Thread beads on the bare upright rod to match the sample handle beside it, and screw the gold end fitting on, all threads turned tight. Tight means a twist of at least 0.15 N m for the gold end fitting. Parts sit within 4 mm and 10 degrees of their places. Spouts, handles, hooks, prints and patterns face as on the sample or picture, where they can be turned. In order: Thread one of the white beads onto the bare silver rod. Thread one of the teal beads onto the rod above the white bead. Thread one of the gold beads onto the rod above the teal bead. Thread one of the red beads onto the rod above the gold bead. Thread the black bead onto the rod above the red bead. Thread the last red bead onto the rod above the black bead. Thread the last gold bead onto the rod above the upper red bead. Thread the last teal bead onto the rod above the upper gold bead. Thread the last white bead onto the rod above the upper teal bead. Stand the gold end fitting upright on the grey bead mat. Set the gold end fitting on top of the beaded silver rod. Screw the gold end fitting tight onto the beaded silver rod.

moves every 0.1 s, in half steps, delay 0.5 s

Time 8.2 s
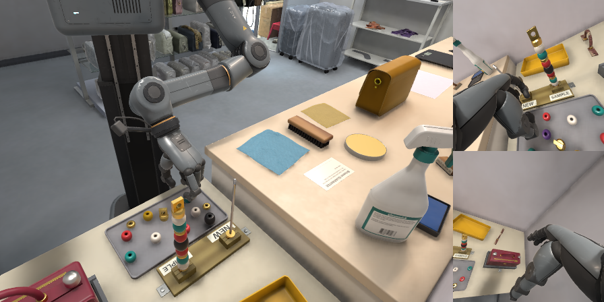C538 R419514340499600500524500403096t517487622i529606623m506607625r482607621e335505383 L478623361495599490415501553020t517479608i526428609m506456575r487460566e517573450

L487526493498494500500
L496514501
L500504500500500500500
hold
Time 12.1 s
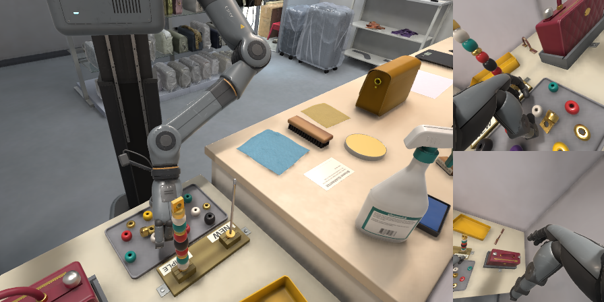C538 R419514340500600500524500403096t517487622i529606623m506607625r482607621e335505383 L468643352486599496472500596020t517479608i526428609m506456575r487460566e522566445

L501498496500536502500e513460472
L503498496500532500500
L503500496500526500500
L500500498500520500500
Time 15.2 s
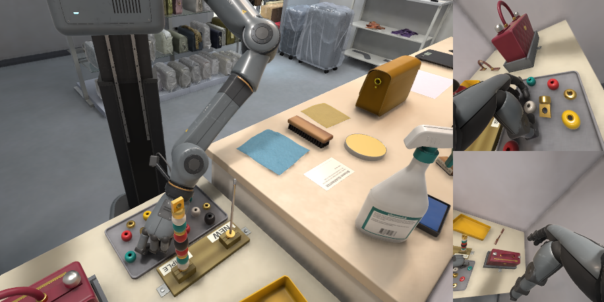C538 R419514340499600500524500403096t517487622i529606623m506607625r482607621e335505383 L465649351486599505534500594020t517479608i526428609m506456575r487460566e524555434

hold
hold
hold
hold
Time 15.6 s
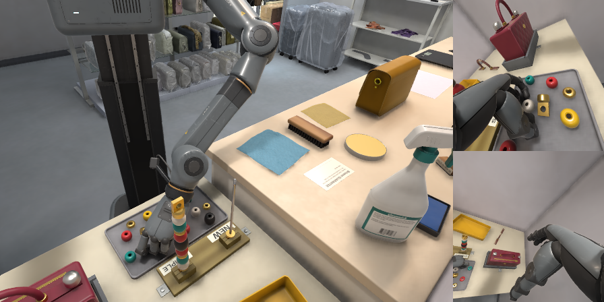C538 R419514340499600500524500403096t517487622i529606623m506607625r482607621e335505383 L465650351486599505534500594020t517479608i526428609m506456575r487460566e523556434

L502498502t500496500i500504500
L502494502498500500500t500495500i500505500
Li500505500
Li500505500
Lt500498500i500505500
Lt500498500i500505500
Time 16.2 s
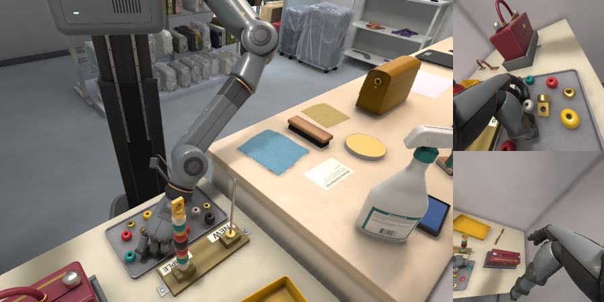C538 R419514340499600500524500403096t517487622i529606623m506607625r482607621e335505383 L465650351486599505534500594020t518479608i526429609m506456575r487460566e524556434

Lt500501499i500501499
Lt500498499i500502498m500500498r500500498
Lt501495498i500504497m500500497r500500497
Lm500500497r500500497
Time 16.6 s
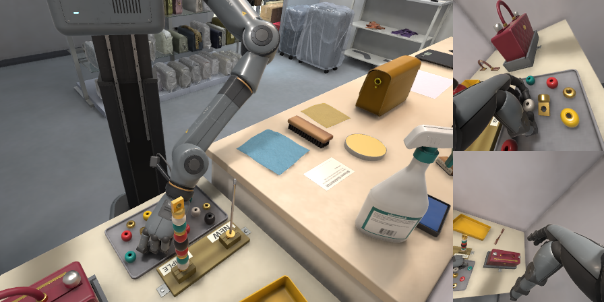C538 R419514340499600500524500403096t517487622i529606623m506607625r482607621e335505383 L466650351486599504534501594012t518474608i526436609m506456575r487460566e524556435

Lt500494498i499506498m500500497r500500497
L500498500m500500497r500500497
L500488500m500500497r500500497
L502474500500498500500m500500497r500500497
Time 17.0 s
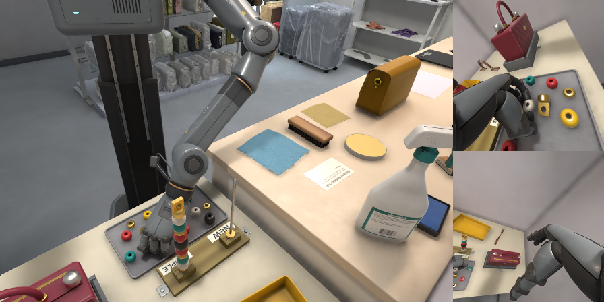C538 R419514340499600500524500403096t517487622i529606623m506607625r482607621e335505383 L466650351486599504534501594011t517474607i525437608m506456574r487460565e524556435

L510458502500490500500m500500497
L520448502500480500500m500500497r500499497
L528446503500472500500
L534448504500466500500m500500497
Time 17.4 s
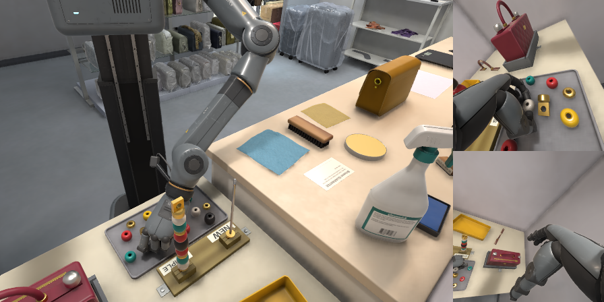C538 R419514340499600500524500403096t517487622i529606623m506607625r482607621e335505383 L466649351486599504534501594009t517472607i525437609m506456569r487460561e525555435

L536450505500464500500t502496498r500499499
L534450504502464500500e520488524
L534450504502462498500e519484518
L536450505500462498500
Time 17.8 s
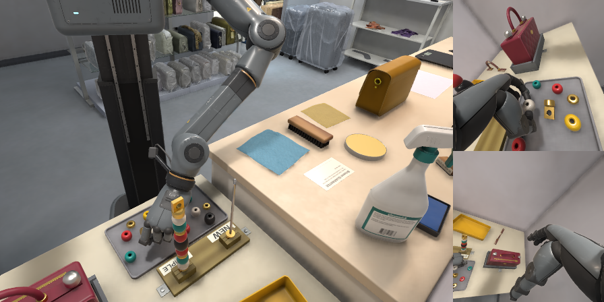C538 R419514340500600500524500403096t517487622i529606623m506607625r482607621e335505383 L468640351486599503523501597009t517472607i525437609m506456566r487459558e530553440

L536452505500464500500
L534450504500464500500
L534450504500464498500
L534452504502464498500
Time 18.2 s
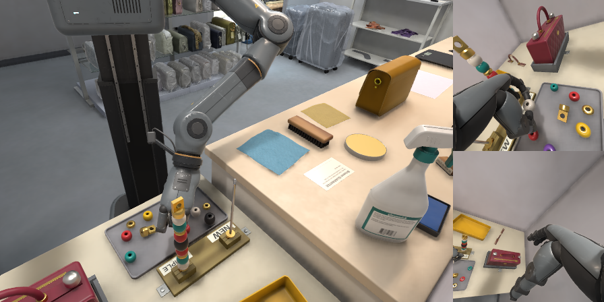C538 R419514340499600500524500403096t517487622i529606623m506607625r482607621e335505383 L476628352485599499496501600009t518472607i525437609m506456564r486458557e535551446

L534452502502462500500
L534450502500462500500e508484500
L536450505500464498500e507482497
L538450505500464498500e505484497
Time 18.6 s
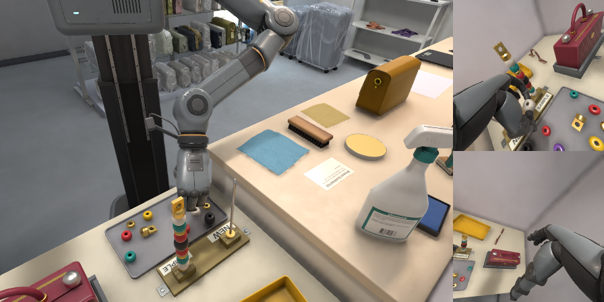C538 R419514340499600500524500403096t517487622i529606623m506607625r482607621e335505383 L484617353486599494468501595009t518472607i525437609m506456564r486458557e538549450

L540456505502464500500
L542458504500464500500
L546464503500462498500
L550470503502462498500
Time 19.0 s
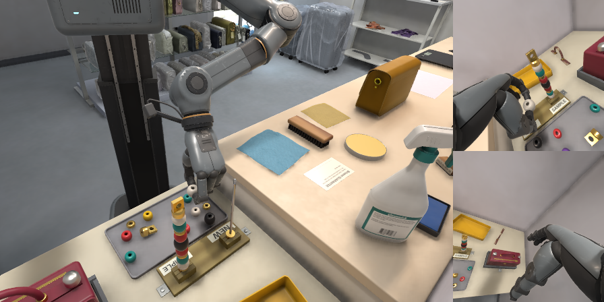C538 R419514340499600500524500403096t517487622i529606623m506607625r482607621e335505383 L493605354489599491440501580009t518472607i525437609m506456564r486458557e539546450

L550478503502466498500
L546484505500470500500
L534492504500478500500
L522498504500488498500
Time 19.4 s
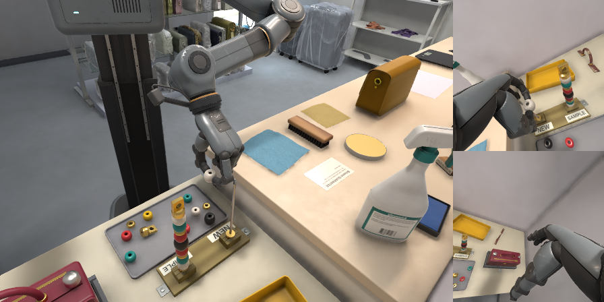C538 R419514340499600500524500403096t517487622i529606623m506607625r482607621e335505383 L502596355491599488420501560009t518472607i525437609m506456564r486458557e540544450

L510500502500494498500e503492496
Le503492496
hold
hold
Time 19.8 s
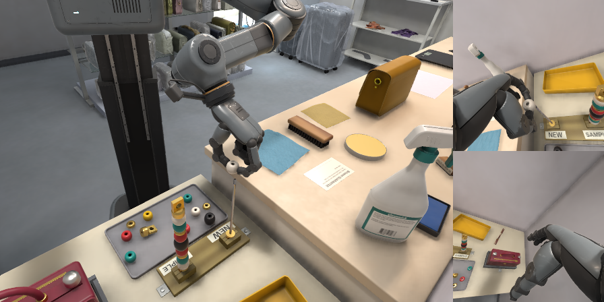C538 R419514340499600500524500403096t517487622i529606623m506607625r482607621e335505383 L511592356494599486409500542009t518472607i525437609m506456564r486458557e540543451

hold
L498502498
L495504495
L493506495
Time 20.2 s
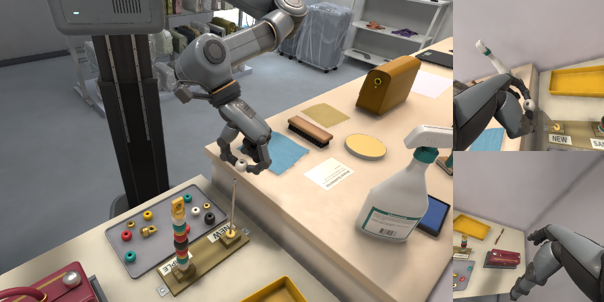C538 R419514340499600500524500403096t517487622i529606623m506607625r482607621e335505383 L513592356495599486408501538009t518472607i525437609m506456564r486458557e541542450

L493506495
L495506493
L495506493
L493508495
L493508495
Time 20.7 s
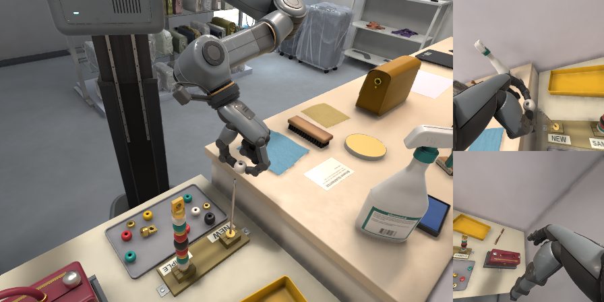C538 R419514340499600500524500403096t517487622i529606623m506607625r482607621e335505383 L512593356495599487408501538009t518472607i525437609m506456564r486458557e540543449

L497508495
L498510498
L498510500
L500510500
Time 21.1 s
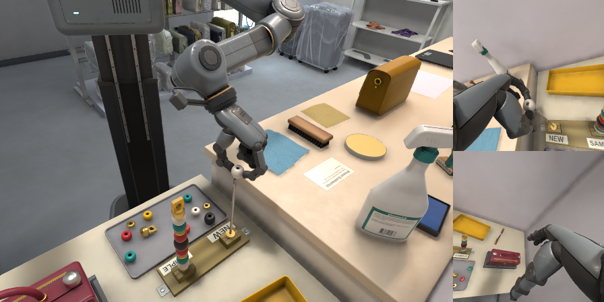C538 R419514340499600500524500403096t517487622i529606623m506607625r482607621e335505383 L511595354495599487408501538009t518472607i525437609m506456564r486458557e539544448

L500508500
hold
hold
hold
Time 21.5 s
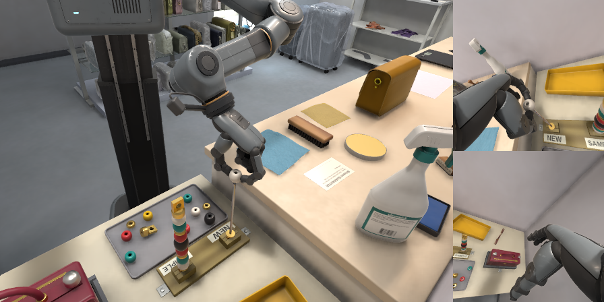C538 R419514340499600500524500403096t517487622i529606623m506607625r482607621e335505383 L511597353495599487408501538009t518472607i525437609m506456564r486458557e538545447

L500508502
L500518502
L500524502498500502500
L502528502495500505500
L502538502488500510500
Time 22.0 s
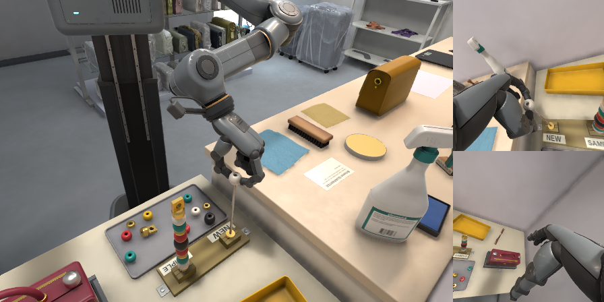C538 R419514340499600500524500403096t517487622i529606623m506607625r482607621e335505383 L511598353495599487408501538009t518472607i525437609m506456564r486458557e538546447

L502548502482500511500t500496498i500507497m500499500r500499500
L502560502484500511500e501518527
L500566502486500510500
L500572500
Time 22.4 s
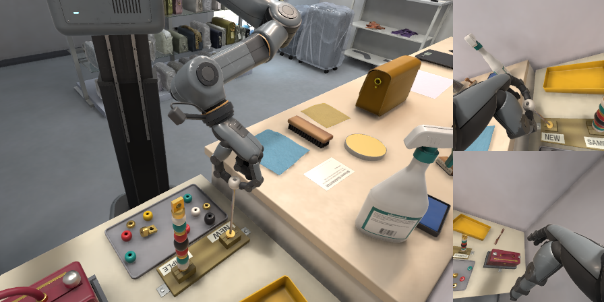C538 R419514340499600500524500403096t517487622i529606623m506607625r482607621e335505383 L510603354493599485408500538009t518472607i525437609m506456564r486458557e538548448

L498576502498500502500
L498578502
L500576502e479526494
L500566500e481520492
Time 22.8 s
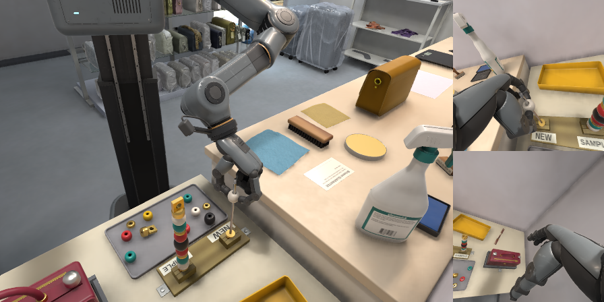C538 R419514340499600500524500403096t517487622i529606623m506607625r482607621e335505383 L511615353486595474408497539009t517472607i525437609m506455564r486457556e537552454

L500550500
L500534502
L500520500
L500510500
